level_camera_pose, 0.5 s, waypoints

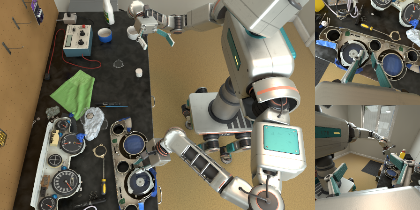R 45 765 770, 47 7 -88, -83 -30 -46, 144. L -41 982 264, -53 83 -16, -28 1 96, 29. Camera 1838, 4 86 51, 100 -4 0
R511691442547507412417470454144 L490745316447583484472501596029

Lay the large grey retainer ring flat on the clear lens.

L504727321447583484472501596029
